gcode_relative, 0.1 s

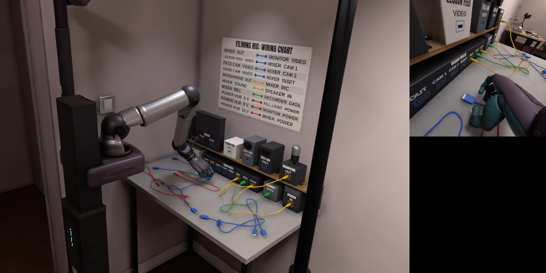R 587 -9 28, 40 7 -91, 17 -98 0, 18, tips 17 24 107, 17 70 108, 6 44 74, -9 40 66, -21 39 59. Base. Camera -594 -1186 858, 66 67 -34, 72 -69 5

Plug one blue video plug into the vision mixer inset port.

G91 G1 X1.7 Y-0.6 Z-5.7 A0.0 B0.0 C0.0 S18.3
